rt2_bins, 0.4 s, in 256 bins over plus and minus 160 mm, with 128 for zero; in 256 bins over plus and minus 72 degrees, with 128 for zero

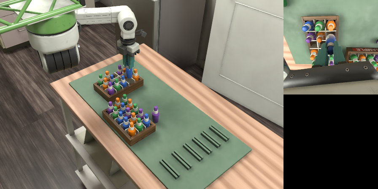R 715 170 161, 0 0 -100, 20 -98 0, 18. Base. Camera 62 -747 992, 46 58 -67, 78 -62 0

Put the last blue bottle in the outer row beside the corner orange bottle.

0 128 128 95 128 128 128 254 128 128 128
